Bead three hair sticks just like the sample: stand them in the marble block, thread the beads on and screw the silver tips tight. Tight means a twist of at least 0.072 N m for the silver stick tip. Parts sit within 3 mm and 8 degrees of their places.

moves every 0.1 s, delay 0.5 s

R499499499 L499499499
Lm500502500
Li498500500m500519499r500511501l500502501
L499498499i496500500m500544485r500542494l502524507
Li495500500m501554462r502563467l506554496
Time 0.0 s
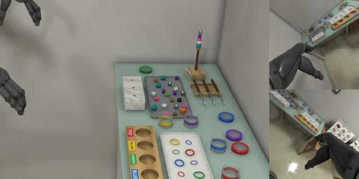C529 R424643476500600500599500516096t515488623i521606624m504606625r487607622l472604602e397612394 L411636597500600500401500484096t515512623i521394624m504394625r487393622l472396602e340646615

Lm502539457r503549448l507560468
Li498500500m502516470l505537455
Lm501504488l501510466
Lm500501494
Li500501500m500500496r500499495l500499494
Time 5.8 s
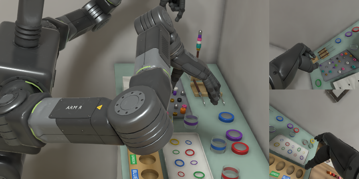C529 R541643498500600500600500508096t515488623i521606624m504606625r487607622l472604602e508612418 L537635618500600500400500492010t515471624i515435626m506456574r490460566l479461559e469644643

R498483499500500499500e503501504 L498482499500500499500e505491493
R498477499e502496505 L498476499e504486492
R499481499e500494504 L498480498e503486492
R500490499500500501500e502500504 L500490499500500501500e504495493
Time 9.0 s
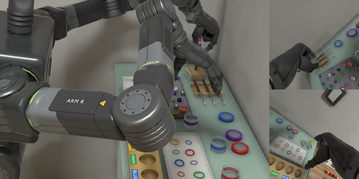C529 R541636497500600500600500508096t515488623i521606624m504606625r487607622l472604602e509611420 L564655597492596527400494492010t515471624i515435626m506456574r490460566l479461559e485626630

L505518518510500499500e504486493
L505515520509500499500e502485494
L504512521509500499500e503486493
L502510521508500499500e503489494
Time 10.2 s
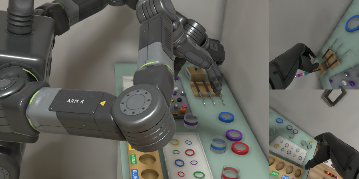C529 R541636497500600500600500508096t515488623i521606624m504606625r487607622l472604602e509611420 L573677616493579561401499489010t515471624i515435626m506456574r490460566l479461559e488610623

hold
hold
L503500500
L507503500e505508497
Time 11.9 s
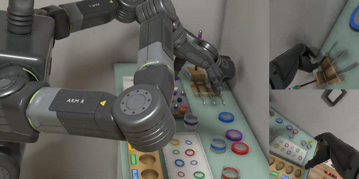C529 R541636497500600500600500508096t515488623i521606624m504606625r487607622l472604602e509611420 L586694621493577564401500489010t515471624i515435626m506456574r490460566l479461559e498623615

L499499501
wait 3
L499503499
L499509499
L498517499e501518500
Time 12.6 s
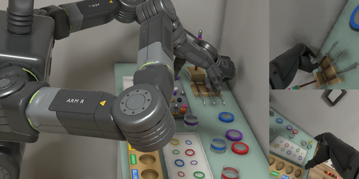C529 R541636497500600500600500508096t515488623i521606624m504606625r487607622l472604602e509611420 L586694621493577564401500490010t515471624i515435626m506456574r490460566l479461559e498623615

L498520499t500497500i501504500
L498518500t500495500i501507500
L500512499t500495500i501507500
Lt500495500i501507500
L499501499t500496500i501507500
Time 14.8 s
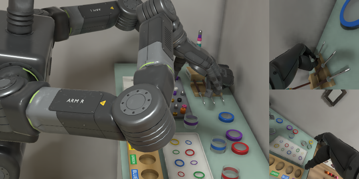C529 R541636497500600500600500508096t515488623i521606624m504606625r487607622l472604602e509611420 L586700621493577564401500490000t515464624i517446626m506456566r490459560l478460554e498629615

L466475492480499498500
L468481492480499499500
L470484492479499499500
L471486492479499498500
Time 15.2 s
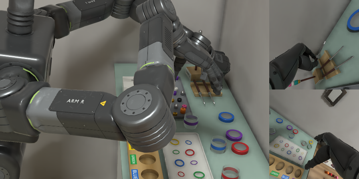C529 R541636497500600500600500508096t515488623i521606624m504606625r487607622l472604602e509611420 L577686618495585553401501490000t515464624i517446626m506456566r490459560l478460554e489620626

L472488493479499498500
L472489494480499498500
L472490494480500498500
L473491493480500498500
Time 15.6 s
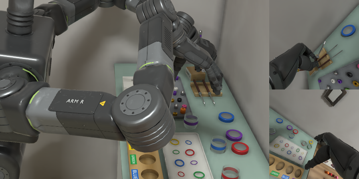C529 R541636498500600500600500508096t515488623i521606624m504606625r487607622l472604602e509612420 L565679614497596528401501488000t515464624i517446626m506456566r490459560l478460554e474618637

L473491493479500498500
L473492493480499498500
L472493493480499498500
L471494493480499498500
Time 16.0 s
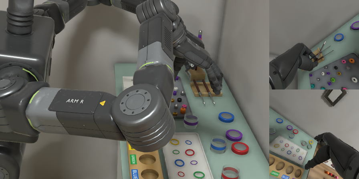C529 R541636498500600500600500508096t515488623i521606624m504606625r487607622l472604602e509612420 L554675610501600501401501487000t515464624i517446626m506456566r490459560l478460554e460621645

L470494493479500498500
L469495492479500498500
L467496491479500498500
L465497490480499498500
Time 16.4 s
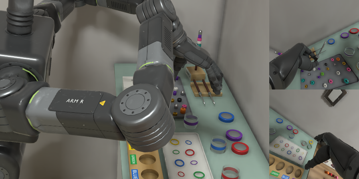C529 R541636498500600500600500508096t515488623i521606624m504606625r487607622l472604602e509612420 L545673607504597477401501486000t515464624i517446626m506456566r490459560l478460554e449624649

L461498489481499498500
Re499500500 L456500487481500498500e450515494
L455502486483500498500
L458505486487500499500
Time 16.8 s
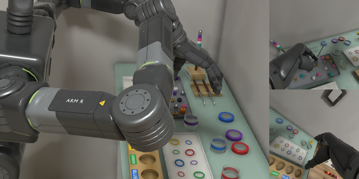C529 R541636498500600500600500508096t515488623i521606624m504606625r487607622l472604602e509612420 L532670602508585448401501485000t515464624i517446626m506456566r490459560l478460554e430630651

L468510489493500500500
L482511492
L493508496
hold
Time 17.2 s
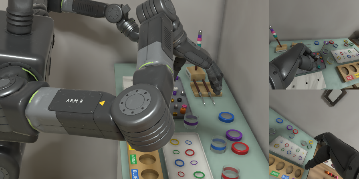C529 R541635498500600500600500508096t515488623i521606624m504606625r487607622l472604602e509611420 L516670597512569429401500484000t515464624i517446626m506456566r490459560l478460554e411635649

hold
hold
hold
hold
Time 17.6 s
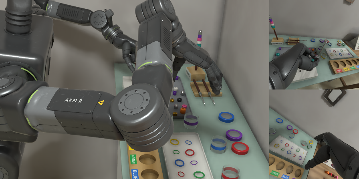C529 R541636497500600500600500508096t515488623i521606624m504606625r487607622l472604602e509612420 L508673593512564424401500484000t515464624i517446626m506456566r490459560l478460554e402637646

L500499499
hold
L500500499t502494499r500499499
hold
L500499499
hold
L500499499
L501501498500500501500
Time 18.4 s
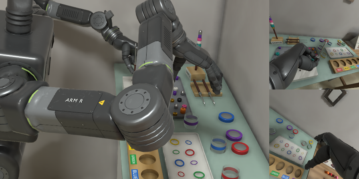C529 R541636498500600500600500508096t515488623i521606624m504606625r487607622l472604602e509611420 L508674593512564424401500484000t515464624i517446626m506456566r490459560l478460554e402637646

L501503498501500502500
L501504498501500503500
L501504499
L501504499
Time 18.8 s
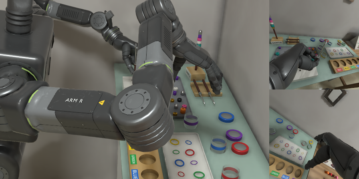C529 R541636498500600500600500508096t515488623i521606624m504606625r487607622l472604602e509611420 L508674593512564424401500484000t516464625i517446626m506456566r490458559l478460554e402637646

L500505499
L499508499
L499512499
L499515499
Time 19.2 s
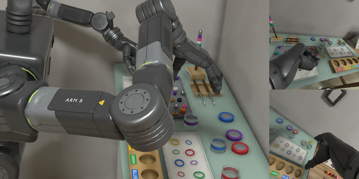C529 R541636498500600500600500508096t515488623i521606624m504606625r487607622l472604602e509611420 L508676593510565425401497484000t516464625i517446626m506456566r490458559l478460554e404636647

L500516499
L500513499
L500509499
L500503500501500500500
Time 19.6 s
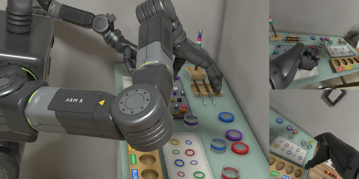C529 R541636498500600500600500508096t515488623i521606624m504606625r487607622l472604602e509611420 L508679593510565425401497484000t516464625i517446626m506456566r490458559l478460554e405636647

hold
L499499499
hold
hold
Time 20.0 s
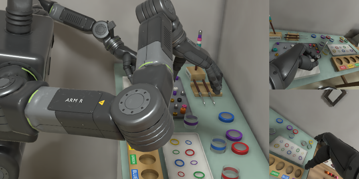C529 R541636498500600500600500508096t515488623i521606624m504606625r487607622l472604602e509611420 L508685593510565425401497484000t516464625i517446626m506456566r490458559l478460554e407636648

hold
L500500499t501495498i500504499
Lt500498500i500501500
L500500499t500501500i500500499
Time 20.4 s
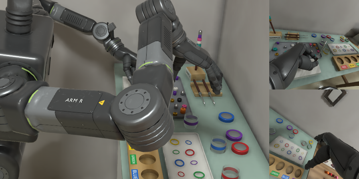C529 R541636498500600500600500508096t515488623i521606624m504606625r487607622l472604602e509611420 L508685593510566425401497484000t516464625i517446626m506456566r490458559l478460554e407635648

Lt500502500i500499499
Lt500502500i500498500
Lt500502500i500497500
Lt500505500i499493500m500500501r500500501l500500501
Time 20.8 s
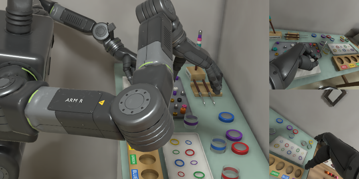C529 R541636498500600500600500508096t515488623i521606624m504606625r487607622l472604602e509611420 L508686593510566425401497484000t516464624i516445626m506456566r490458559l478460554e407635648

Lt500506500i499492500m500501503r500500502l500501502
Lt500504500m500502504r499500503l501502503
Li499497500m500501504r499500503l501502503
L499498503r500500502
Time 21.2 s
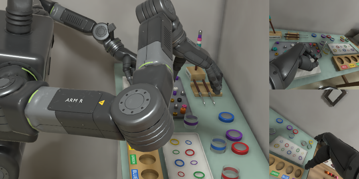C529 R541636498500600500600500508096t515488623i521606624m504606625r487607622l472604602e509611420 L508686593510566425401497484002t516466625i517443626m506456566r490458559l478460554e407635648

L499497508m500500502r500500502l500500502
L501495518501500500500m500500502r500500502
L506493527503500500500t500499500m500499502e497506498
L515492530508501501500r500501501l500499501e509503502
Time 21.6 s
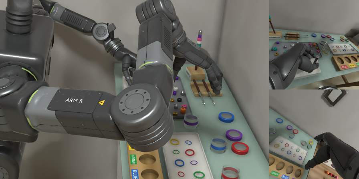C529 R541636498500600500600500508096t515488623i521606624m504606625r487607622l472604602e509611420 L508686593510566425401497484010t515471625i516436625m507458571r490458562l479462557e407635648

L526493528514501501500r500501501
L533494522519501502500
L534496515521501502500r500501501
L531496509522501502500
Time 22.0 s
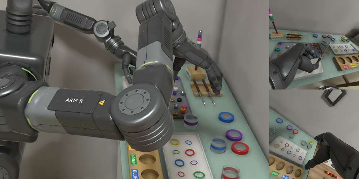C529 R541636498500600500600500508096t515488623i521606624m504606625r487607622l472604602e509611420 L508685598510566426401497484010t515472625i515435625m507458573r490458564l479462559e405636648

L529497507522501502500
L527497505522500502500
L526498503522500502500
L525499502522501501500
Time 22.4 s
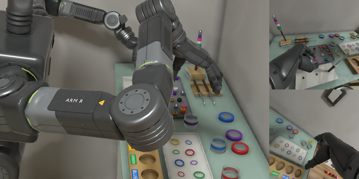C529 R541636498500600500600500508096t515488623i521606624m504606625r487607622l472604602e509612420 L520683610506582442401497485010t515471625i515435625m507457574r490460566l478461560e416634650

L525499501521501501500
L524500501521501502500
L524500500521501502500
L524500500521501502500e540488490
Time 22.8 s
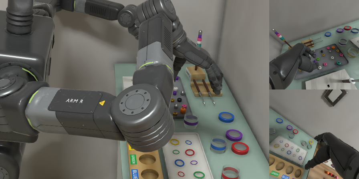C529 R541636498500600500600500508096t515488623i521606624m504606625r487607622l472604602e509612420 L531683614503595468401498485010t515471625i515435625m507457574r490460566l478461560e431630651

L524501500521501502500e539487488
L525501500522501502500
L526502499522501501500
L528503499522501501500
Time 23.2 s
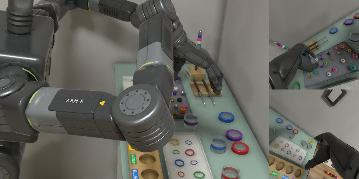C529 R541636498500600500600500508096t515488623i521606624m504606625r487607622l472604602e509612420 L541684616499600497401499487010t515471625i515435625m507457574r490460566l478461560e446626650

L528504499521501502500
L532505499521501502500
L536507499521501502500e545499467
L539510499519501501500e544503464
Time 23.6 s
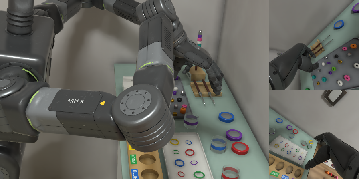C529 R541636498500600500600500508096t515488623i521606624m504606625r487607622l472604602e509612420 L551685618496597525401499488010t515471625i515435625m507457574r490460566l478461560e462622644

L539513499515501501500e538507465
L530514500509501500500e529511472
L518514500505501500500
L506509501
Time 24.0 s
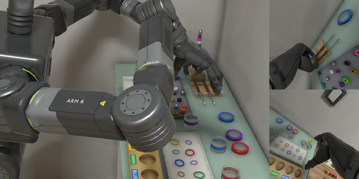C529 R541636498500600500600500508096t515488623i521606624m504606625r487607622l472604602e509612420 L564687619493585551401499489010t515471625i515435625m507457574r490460566l478461560e479621634

hold
hold
L499499499
hold
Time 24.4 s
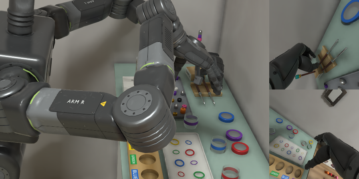C529 R541636497500600500600500508096t515488623i521606624m504606625r487607622l472604602e509612420 L576692620492577564401499489010t515471625i515435625m507457574r490460566l478461560e491624623

L499500499
L499504499
L499510499
L500518499
L499521499500500499500t499496500i500503500
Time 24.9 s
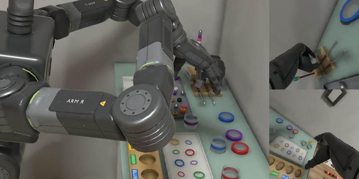C529 R541636497500600500600500508096t515488623i521606624m504606625r487607622l472604602e509612420 L577693620493576564401499490010t515471625i515435625m507457574r490460566l478461560e492625623

L499518500t499494500i500505500
L499512499
L499505499t500495500i500505500m500500501
Lt501495500i501505500
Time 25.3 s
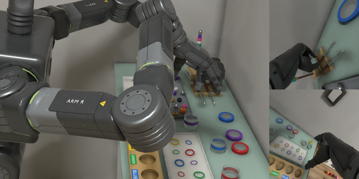C529 R541636497500600500600500508096t515488623i521606624m504606625r487607622l472604602e509612420 L577697620493577564401499490010t515471625i515435625m507457574r490460566l478461560e492627622

L499499500t500495500i500505500
Lt500494500i501506500
Lt500496498i500504498m500500499
Lt501494497i501506497m500500497r500500497l501500497
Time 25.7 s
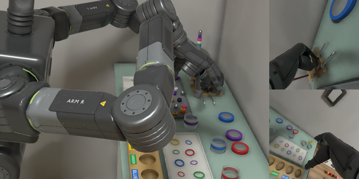C529 R541636497500600500600500508096t515488623i521606624m504606625r487607622l472604602e509612420 L577703620494577564401500490001t515465625i516440626m507457574r490460566l478461560e493631621

hold
Lt501491498i501508498m500500497r500500497
Lm500500497r500500497l500500498
hold
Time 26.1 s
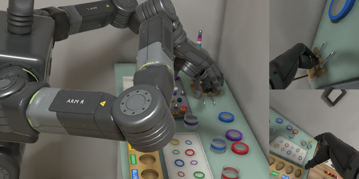C529 R541636497500600500600500508096t515488623i521606624m504606625r487607622l472604602e509612420 L577703620494577564401500490000t515462625i516443626m507457574r490460566l478461560e493631621

Lt501492498m500500497r500499498l500499498
hold
hold
L499499500m500499498r500499499l500500499
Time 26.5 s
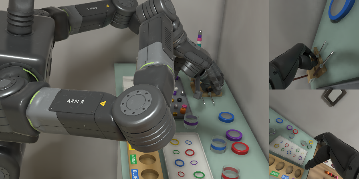C529 R541636497500600500600500508096t515488623i521606624m504606625r487607622l472604602e509612420 L577703620494577564401500490000t515461625i516444626m507457570r490460562l479461556e493631621

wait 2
L499493500
L498486500499500500500e498490502
L493473499497500500500
L487464498494500499500
L477460498488500498500
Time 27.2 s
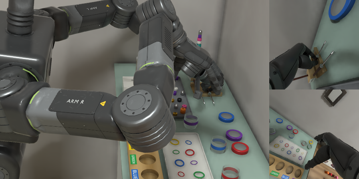C529 R541636497500600500600500508096t515488623i521606624m504606625r487607622l472604602e509612420 L577703620494577564401500490000t515461625i516444626m507456566r490459560l478460554e493631621

L470462498483499498500
L466469498480499498500
L468476498479499498500e462492528
L470481498479500498500
